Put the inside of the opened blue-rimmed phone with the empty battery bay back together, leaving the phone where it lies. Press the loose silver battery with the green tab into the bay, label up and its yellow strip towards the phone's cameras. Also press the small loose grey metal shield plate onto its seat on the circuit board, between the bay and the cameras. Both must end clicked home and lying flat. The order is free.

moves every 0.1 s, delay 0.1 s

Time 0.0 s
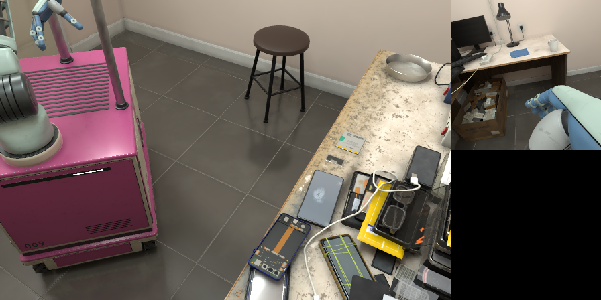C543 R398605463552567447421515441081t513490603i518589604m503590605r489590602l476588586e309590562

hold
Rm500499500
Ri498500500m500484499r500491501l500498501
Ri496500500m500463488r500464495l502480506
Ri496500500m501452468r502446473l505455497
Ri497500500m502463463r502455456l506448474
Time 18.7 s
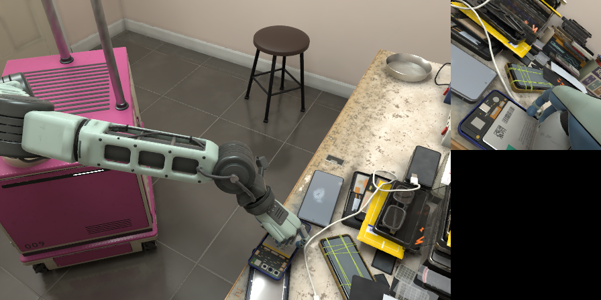C543 R532669360508600506583497445036t514506596i513572597m505538553r491536547l482535543e403611385

R499498501
hold
hold
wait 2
Rt501512498i500488498
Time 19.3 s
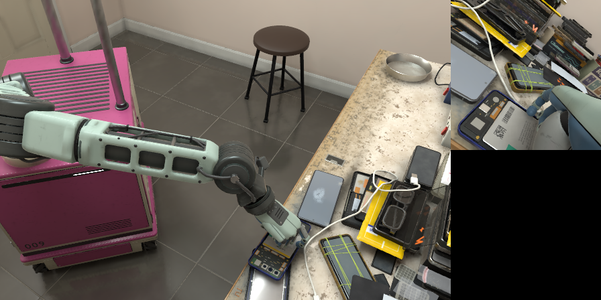C543 R532669360507600506583497445036t514506596i513572597m505538553r491536547l482535543e403611385

Rt500506499i500494499
Rt500500501i500500501
R499497501t500498502i501502502
R499495501
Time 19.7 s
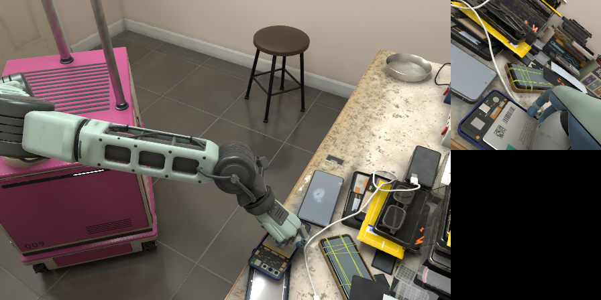C543 R532669361507600506583497445036t514506596i513572598m505538553r491536547l482535543e403611385

R500492502500499500500i500501501
R502487504499499500500m500500501r500499501l500499501
R505482509497495500500t499499500i499501500m500499505r500500503
R510480516494488499500m500499506r500498505l500499503
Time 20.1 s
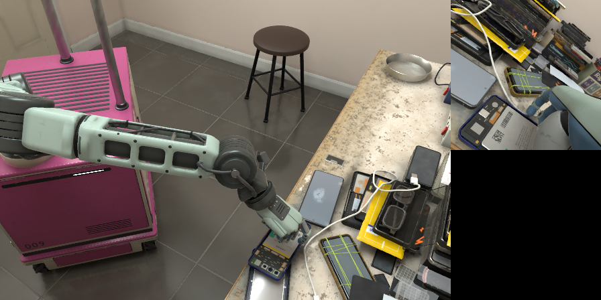C543 R533665362507600505584497447038t514504598i513574599m505538554r491536547l482535543e403610386

R515482524491482498500t499499500i500502500m500499506r500499503l501498505
R518484530489479498500t499499500i500501500m500500505r500498504
R520488532489478498500l500500502e510507503
R521491534489477498500r500499503l500500501e512511503
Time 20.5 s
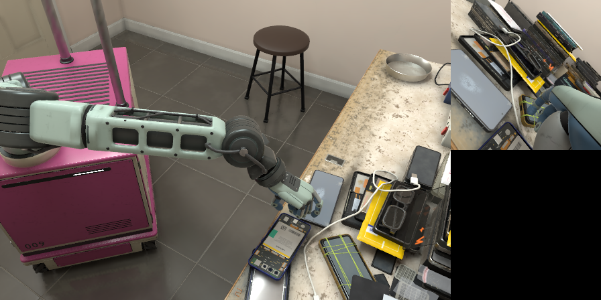C543 R540658372510599493596489473040t513503598i513575599m505536561r491534552l482533548e405608388

R522494535489477498500l500500502e514512504
R522495535489477498500l500500501e515512506
R522497535489477497500r500501501l500500501e516514506
R522499536488477497500e518517507
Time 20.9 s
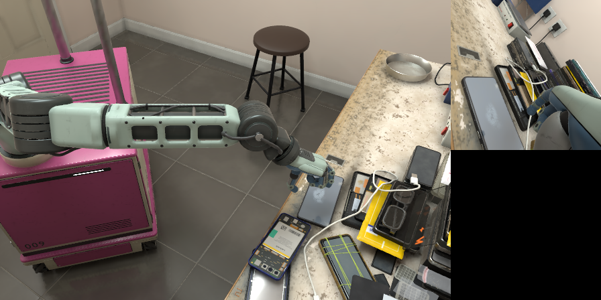C543 R550656387517597481598484511040t512503598i513575599m505537562r492533555l482533550e412613390

R521500534488478498500e519518509
R521502535489478498500e521520511
R520503534489478498500e522521512
R521505534489477498500
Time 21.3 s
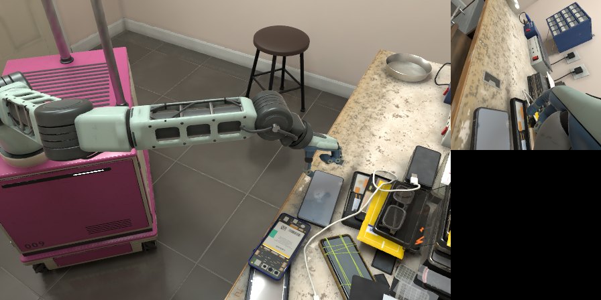C543 R560657402529592473588486545040t512503598i513575599m505537562r492534555l482533550e420621394

R521507534489477498500
R519509532488477498500
R516509527489479498500
R514511523491481498500
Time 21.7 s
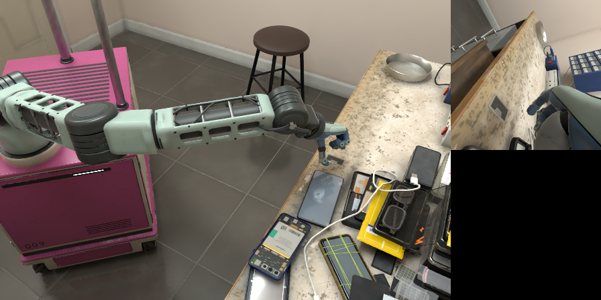C543 R570660416541586469566495574040t512503598i513575599m505537562r492534555l482533550e430630402

R509512517493486498500
R505512510496492499500
R502509505498496500500
hold
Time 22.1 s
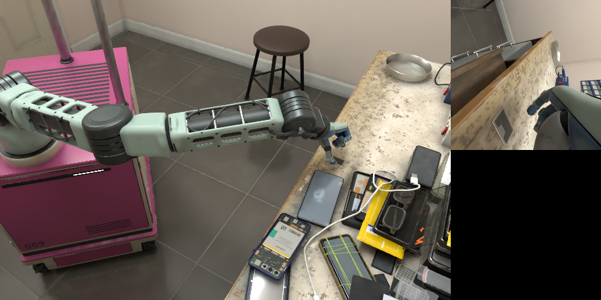C543 R574666422548582470552500585040t512503598i513575599m505537562r492534555l482533550e436637408

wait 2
R499498501
Rt500503496i500496494
Rt501511492i501489492
R499499500t500504500i500497500l501500500
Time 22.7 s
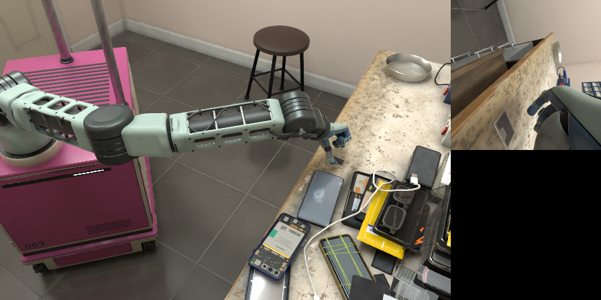C543 R574666423549582470551501586037t513505596i513573596m505537562r492534555l482533550e437637408

R499500500500500499500t500500498i500499497
R499501500t500503497i500499498
R499503501t500501496i500498496
R500505501t500502497i500497499
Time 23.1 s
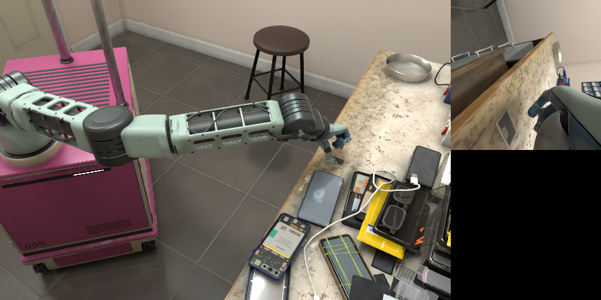C543 R574667422549582470551500586029t513510592i513568592m505537562r492534555l482533550e436638408

R500506500t500502499i500499500
R499507501t500506499i500495499m500500499r500500499l500500499
R499507501t500503500i500499500m500500501r500499500l500499500e499508497
R499506500t500504500i500495499m500500499
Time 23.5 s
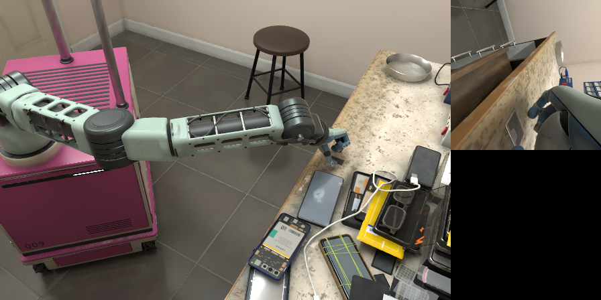C543 R574671422549582470551500586024t513514590i513565591m505537562r492534555l482533549e436639407

R499503500t500499500i500501500m500500501r500500501l500500501
hold
hold
hold
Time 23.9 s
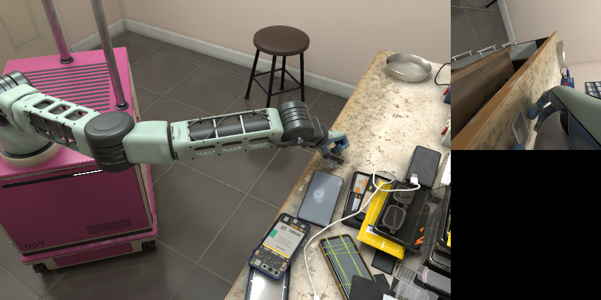C543 R575672422549582470551500586024t513514590i513565591m505537562r492534556l482533550e436641407

hold
R499499500
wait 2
R499500501
hold
Ri500500501
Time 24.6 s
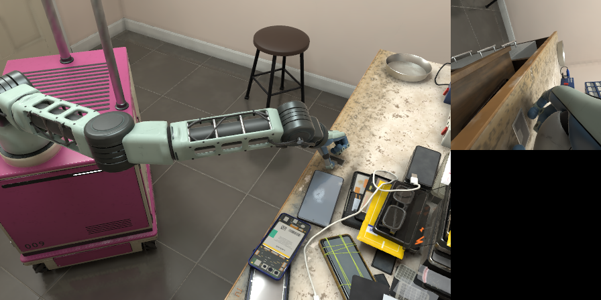C543 R574672422549582471552500586024t513514590i513565591m505537563r492534556l482533550e436641407

Rt501500500
hold
Rt502509500i501491500
R499499500t501505501i500498500
Rt500503500i500496499m500500498r500500498l500500498
Rt500502499i500497499m500500497
Rr500500497l501500498
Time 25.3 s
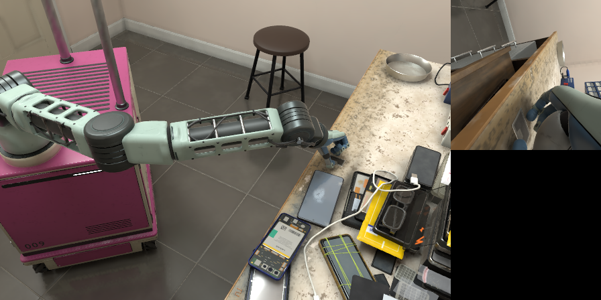C543 R574672422549582471551500586017t514519590i514561591m505537562r492534555l482533549e436641407

Rm500500497l501500498
Rt500502500i500497500m500500497r500500498
Rt500503500i500497500r500500498l500500498
Ri500497500m500500497r500500498l500500498
Rt501503499i501497499r500500498
Rt501503499i501496499m500500498r500500498l500501498
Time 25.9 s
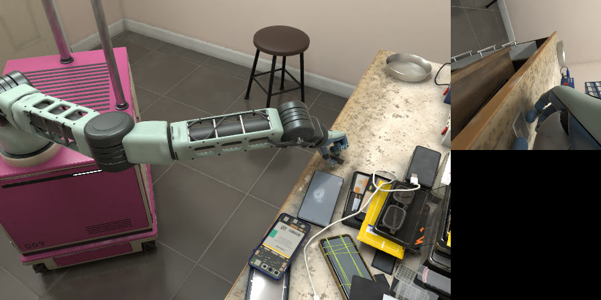C543 R574672422549582470551500586012t514522590i514557591m505537556r492534551l482533546e436641407

Rm500501498r500501498
hold
Rt500504499l500501499
R499496500r500501499
R498492500
R496486496t500502499i500497499
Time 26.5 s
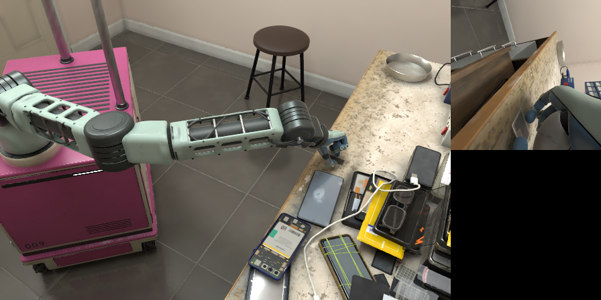C543 R574672422549582470552500586013t514522590i515557591m505538554r492535549l482535544e436641407

R493481491m500499501r500500501l500499501
R487479482m500499502
R481480475499500500500r500500502l500499502
R476481468m500500502
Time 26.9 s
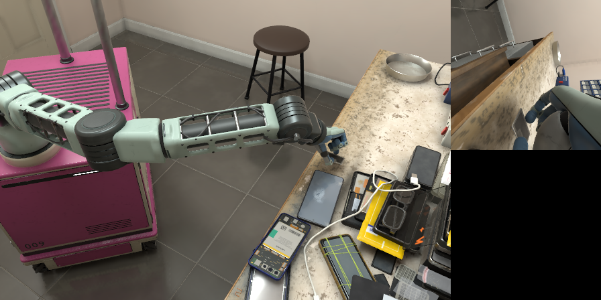C543 R570665416549582470552500586012t514522590i514557591m505537555r492535549l482534545e433637404

R473483463499501500500e476493473
R472487460499501500500e475497473
R472490461e475497475
R471491459499501500500e474497476
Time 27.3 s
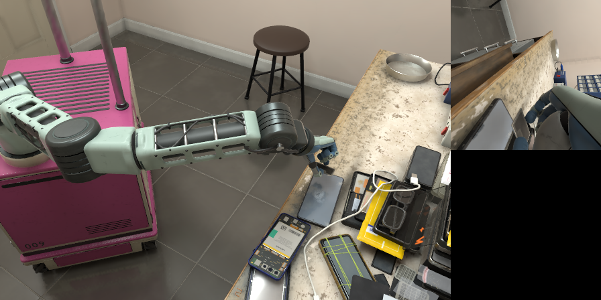C543 R559659399549581468552502585012t514522590i514557591m505537557r492535550l482534546e423634392

R472494460498501501500e475499478
R472496460
R471497459499500500500
R471498459498500500500
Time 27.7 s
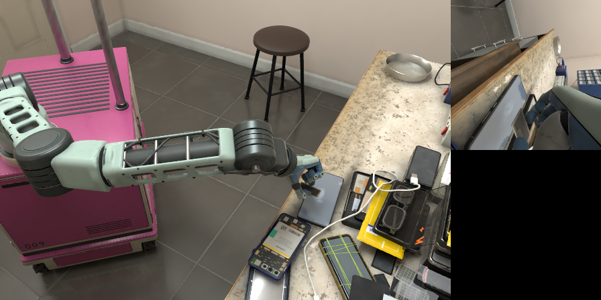C543 R547657381548581466553504585012t514522590i514557591m505537557r492535550l482534546e412633382

R471500460
R472502460499501501500e476506483
R471505458e476509484
R475507464498501500500e479508486
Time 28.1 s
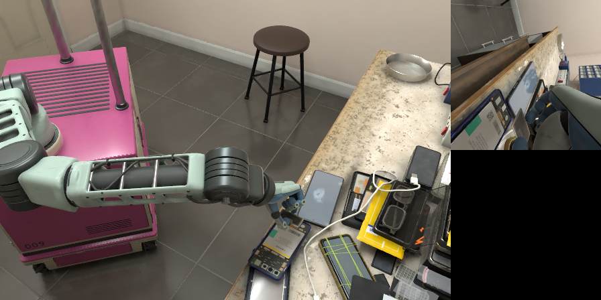C543 R534658363547581464554506584012t514522590i514557591m505537557r492535550l482534546e400634374

R478508469
R483509478
R488511483
R493509491
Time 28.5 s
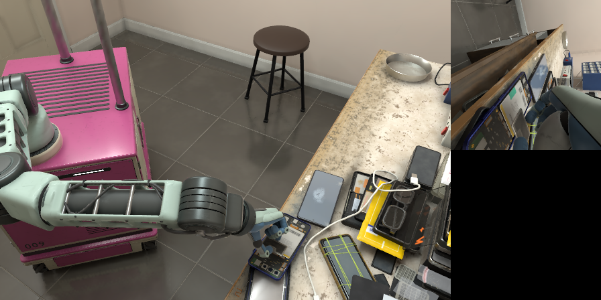C543 R526662350547580463554507584012t514522590i514557591m505537557r492535550l482534546e392638369

R496507496
R498504499
hold
R500499501
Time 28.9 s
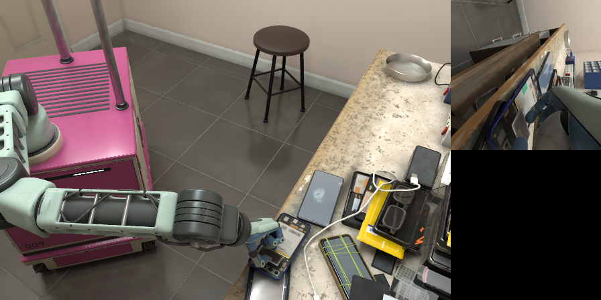C543 R524665348547580462554507584012t514522590i514557591m505537557r492535550l482534546e390640367

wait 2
R500499501499500500500
R500500501
R500501501
R500501501499500501500
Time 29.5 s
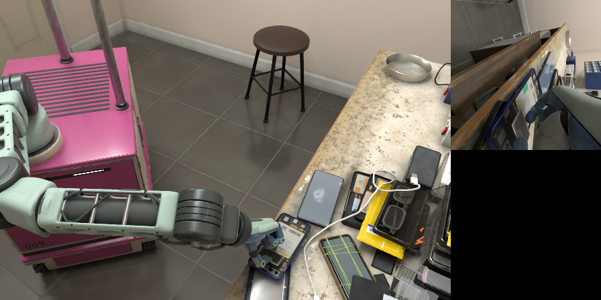C543 R525666348547580462554508584012t514522590i514557591m505537557r492535550l482534546e390640367

R500502501
R500502501
R500502500
R500501500
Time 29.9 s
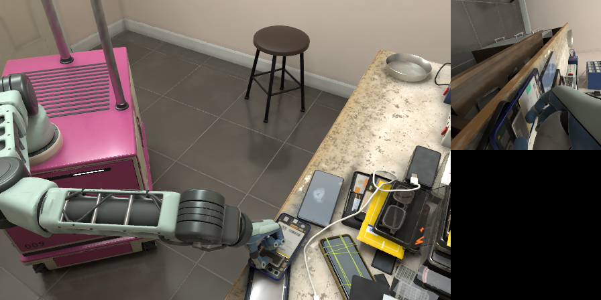C543 R525667348546580461554509583012t514522590i514557591m505537557r492535550l482534546e391640368

hold
R499500501
hold
hold
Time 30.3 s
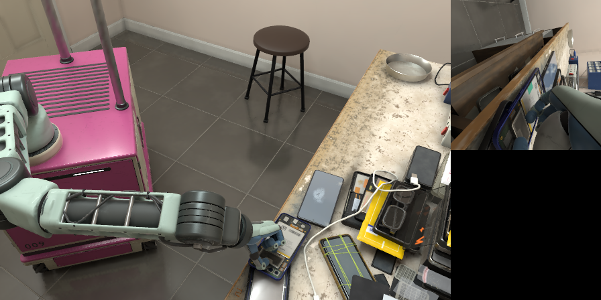C543 R525668348546580461554509583012t514522590i514557591m505537557r492535550l482534546e391640368

hold
Rt500501500i500499500
Rt500499500i500499500
Rt500498500i500502500
Rt500497500i500503500
Rt499493500i499507500m500500501r500500501l500500501
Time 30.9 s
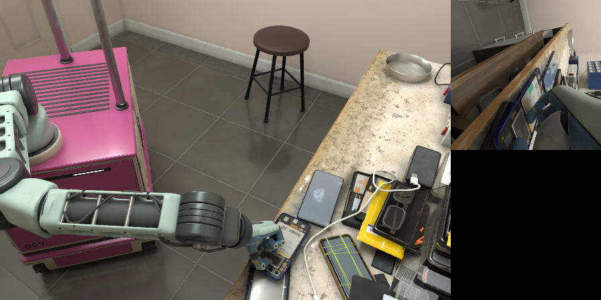C543 R525668348546580461554509583013t514521590i514557591m505537557r492535550l482534546e391640367

Rt499490501i499510500m500500503r500500502
Ri499509500m500500504r500500502l500500502
Ri499506500m500500504
Rt498498500r500500502
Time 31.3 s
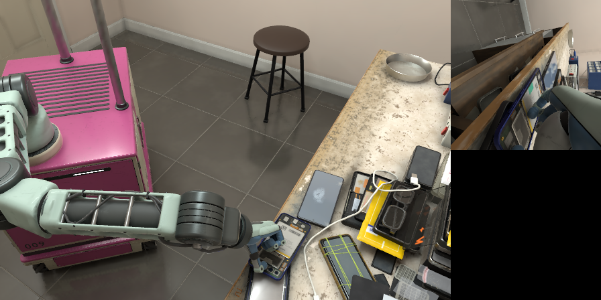C543 R525668348546580461554509583027t513512591i513567591m505537559r492535552l482534547e391640367

Rt498498500m500500502l500500501
Rt500499499
R500498501t501500500r500499502l501499502
R501496502
R502494504t501500500
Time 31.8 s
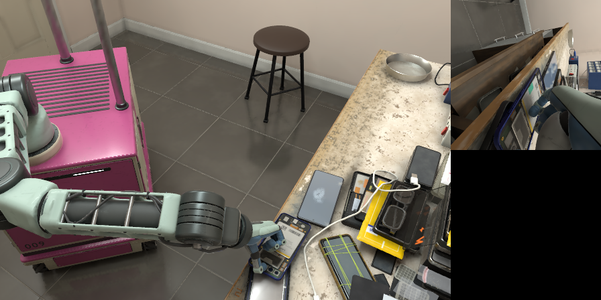C543 R525668348546580461554509583030t512510591i513569591m505537562r492535554l482533549e391640368

R504494508500499499500
R507496512
R508498512
R506500508e505504502
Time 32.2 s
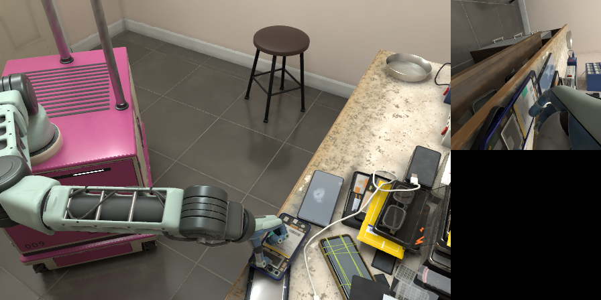C543 R527667351547579462554508584030t513510591i513569591m505537562r492534555l482533550e392639368

R503501504
hold
hold
R499498501
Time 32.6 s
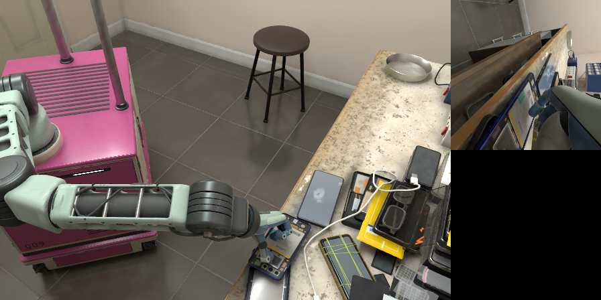C543 R529667353547579462554509584030t513510591i513569591m505537562r492534555l482533550e394640369

hold
R499499501
R499501501500501499500
R500503500
R500504500
R500504500501500500500
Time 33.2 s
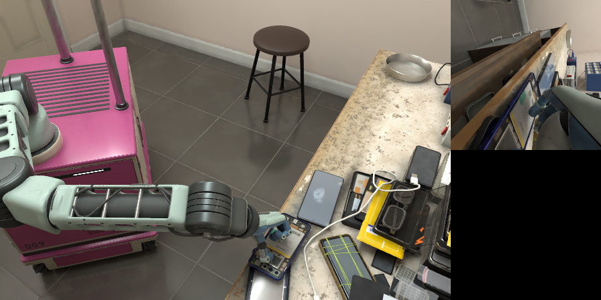C543 R529668353548579461555508583030t513510591i513569591m505537562r492534555l482533550e393641369

R499504499502500499500
R500506499502500498500
R500508499503500498500
R500509499503499499500i500500501
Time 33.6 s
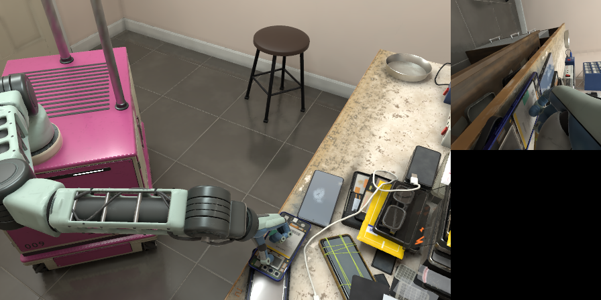C543 R529669353549579463555505583030t511510591i513569591m505537562r492534555l482533550e393642368

R501510499502499499500t503499500
R501510499502500499500
hold
R501508500499499501500i500499502
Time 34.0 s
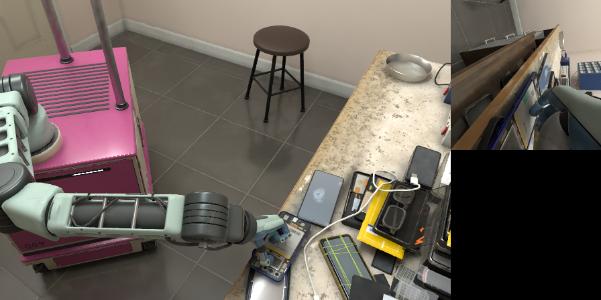C543 R529669353551579466555501584030t511511590i513570591m505537562r492534555l482533550e392644367

R501503501496499504500t504498501
R501497502495500504500t505498501
R500492502496500502500i500499501
R499491502t504499500
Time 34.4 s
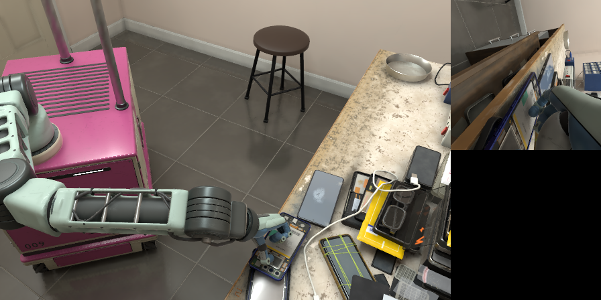C543 R529669353548580463554506584031t512510591i513569592m505537562r492534555l482533550e393641369

R499493502t499500499i500500499
Rt498501499
Rt497501500
hold
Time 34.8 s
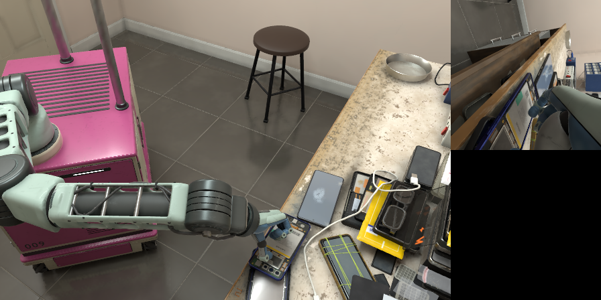C543 R529666353548579462554508584031t515509591i513568592m505537562r492534555l482533550e393639369

R499493500t499495505i500508508
R498483501t500491511i500515514
R496472503t500484512i500516511e499488502
R493464505t500485508i501509505e497484502
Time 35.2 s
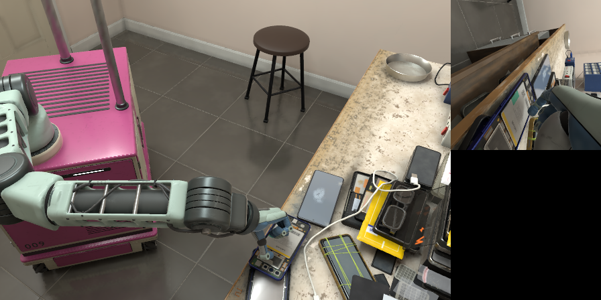C543 R528663353548579462554508584039t513506596i512577600m505537562r492534555l482533550e393637369

R488457508t502489503i501505500e491478501
R483453512t500496500i500503499e485474500
R479456514t500498499e481474499
R478462514e480477498
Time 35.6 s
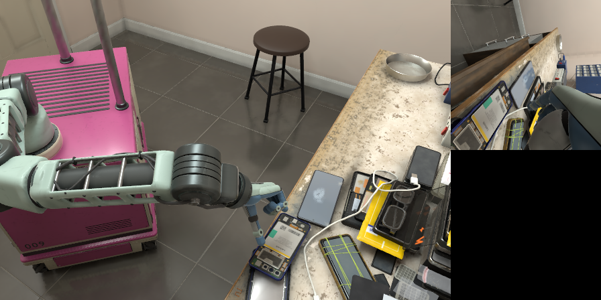C543 R523646357548579462554508584059t514491604i513588604m505537562r492534555l482533550e389628369

R480470512e482482498
R484477511e485486499
R490487508e491492499
R495494504
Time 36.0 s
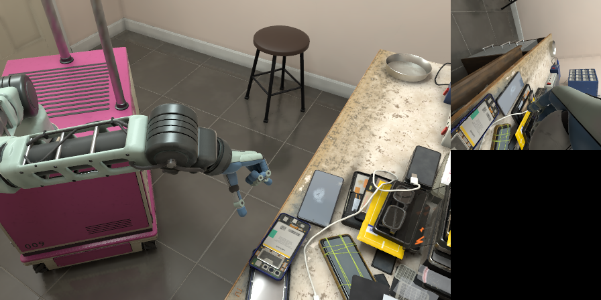C543 R515633362548579462554508584059t513490603i513586605m505537562r492534555l482533550e381619369

hold
hold
hold
hold
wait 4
